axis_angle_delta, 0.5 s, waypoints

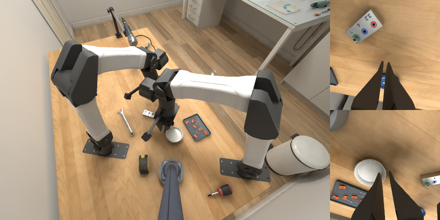R 149 55 83, 1 -1 -100, 25 97 -1, 15. L 317 136 53, 4 -23 -97, 86 50 -9, 7. Camera -92 10 631, 53 8 -85, 15 -99 0

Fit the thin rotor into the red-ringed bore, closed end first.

right rotation: -0.33 0.13 -0.94 0.1
left position: 3.2 -4.8 -1.1; rotation: -0.08 -0.12 -0.99 32.8
